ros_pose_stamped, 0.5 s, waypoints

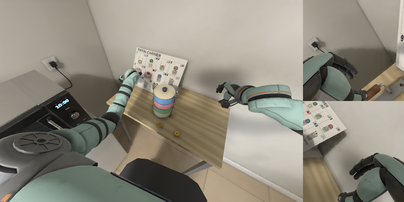R 494 -155 252, 30 6 -95, 93 20 31, 40, tips 12 13 104, 17 65 105, 3 65 105. L 592 433 97, 23 19 -95, -21 -95 -24, 36, tips 13 -15 104, 17 -64 105, 3 -64 105. Base. Head 20 47. Camera 85 27 593, 61 23 -75, 34 -94 -1
right_pose: {position: {x: 0.4944, y: -0.1551, z: 0.2517}, orientation: {x: 0.620, y: 0.769, z: 0.121, w: 0.098}}
right_gripper: {position: 0.0400}
right_thumb: {thumb_x: 0.0125, thumb_y: 0.0126, thumb_z: 0.1044}
right_index: {index_x: 0.0173, index_y: 0.0651, index_z: 0.1051}
right_middle: {middle_x: 0.0032, middle_y: 0.0653, middle_z: 0.1050}
left_pose: {position: {x: 0.5920, y: 0.4327, z: 0.0974}, orientation: {x: -0.981, y: 0.118, z: -0.105, w: 0.111}}
left_gripper: {position: 0.0360}
left_thumb: {thumb_x: 0.0128, thumb_y: -0.0152, thumb_z: 0.1043}
left_index: {index_x: 0.0174, index_y: -0.0639, index_z: 0.1052}
left_middle: {middle_x: 0.0031, middle_y: -0.0638, middle_z: 0.1054}
base: {forward: 0.0000, left: 0.0000, turn_left: 0.000}
head: {pan: 0.349, tilt: 0.824}

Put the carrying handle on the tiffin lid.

right_pose: {position: {x: 0.4951, y: -0.1544, z: 0.2514}, orientation: {x: 0.619, y: 0.769, z: 0.121, w: 0.098}}
right_gripper: {position: 0.0399}
right_thumb: {thumb_x: 0.0125, thumb_y: 0.0121, thumb_z: 0.1044}
right_index: {index_x: 0.0173, index_y: 0.0648, index_z: 0.1050}
left_pose: {position: {x: 0.5927, y: 0.4359, z: 0.0500}, orientation: {x: -0.981, y: 0.116, z: -0.105, w: 0.111}}
left_gripper: {position: 0.0362}
left_thumb: {thumb_x: 0.0128, thumb_y: -0.0146, thumb_z: 0.1044}
left_index: {index_x: 0.0174, index_y: -0.0640, index_z: 0.1052}
left_middle: {middle_x: 0.0031, middle_y: -0.0633, middle_z: 0.1049}
base: {forward: 0.0001, left: 0.0001, turn_left: 0.000}
head: {pan: 0.347, tilt: 0.823}
